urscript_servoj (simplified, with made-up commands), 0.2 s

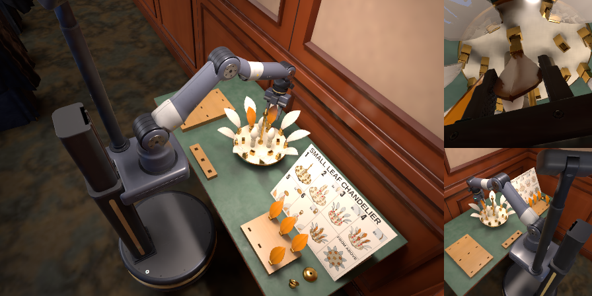R joints -1 63 46 -7 84 -26, 630 -14 142, -23 -13 -97, 49 -87 0, 48. Torso joints 559. Base. Camera -55 -752 1096, 31 55 -78, 88 -48 1
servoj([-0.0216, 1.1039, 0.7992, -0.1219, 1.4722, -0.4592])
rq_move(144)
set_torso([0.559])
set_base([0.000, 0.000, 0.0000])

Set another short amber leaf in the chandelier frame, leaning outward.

servoj([-0.0221, 1.1243, 0.8068, -0.1221, 1.4423, -0.4552])
rq_move(186)
